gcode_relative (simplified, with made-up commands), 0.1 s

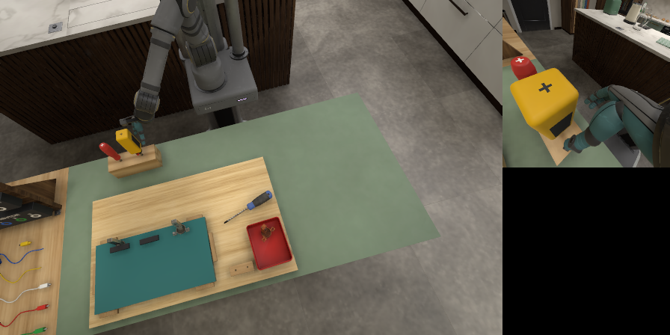R 310 -310 1000, 38 -32 -87, -89 -39 -25, 70, tips 13 -2 104, 18 80 106, 3 80 105. Base. Camera 921 38 1774, -43 3 -90, 25 97 -8

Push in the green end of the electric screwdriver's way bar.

G91 G1 X7.0 Y-1.1 Z-3.6 A0.0 B0.0 C0.0 S69.7
